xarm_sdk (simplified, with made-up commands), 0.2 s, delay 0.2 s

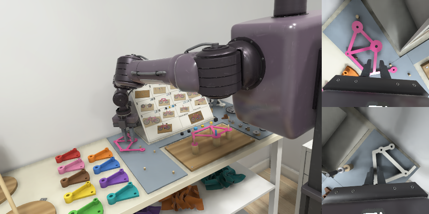R 684 -321 828, 19 18 -97, 68 -73 0, 9. L 638 263 846, 0 0 -100, -72 -70 0, 24. Base. Camera -305 587 1376, 81 -44 -37, -52 -84 -13
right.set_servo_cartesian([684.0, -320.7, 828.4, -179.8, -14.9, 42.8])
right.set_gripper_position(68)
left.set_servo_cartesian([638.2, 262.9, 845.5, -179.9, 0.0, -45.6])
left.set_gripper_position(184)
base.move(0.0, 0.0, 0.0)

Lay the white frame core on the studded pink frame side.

right.set_servo_cartesian([684.7, -320.4, 837.7, -179.9, -14.9, 42.8])
right.set_gripper_position(1)
left.set_servo_cartesian([638.2, 262.8, 845.5, -179.9, 0.0, -45.7])
